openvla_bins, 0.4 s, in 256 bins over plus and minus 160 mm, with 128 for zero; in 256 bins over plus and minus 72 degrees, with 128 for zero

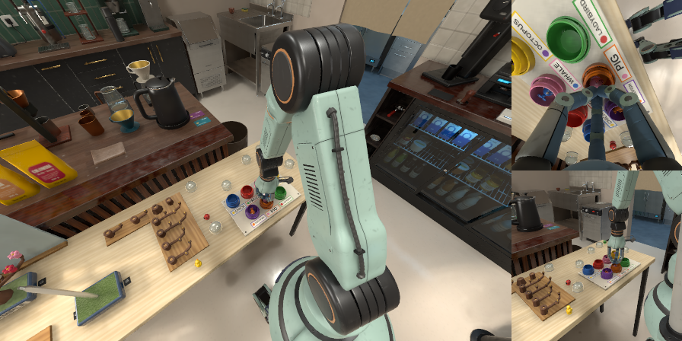R 45 113 786, 0 62 78, -46 69 -55, 0, tips 0 -7 148, 7 4 148, -7 4 148. Base. Camera 754, 0 -62 -78

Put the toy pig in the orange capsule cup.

128 136 138 128 128 128 0 128 131 127 126 126 126 131 127 127 128 128 128
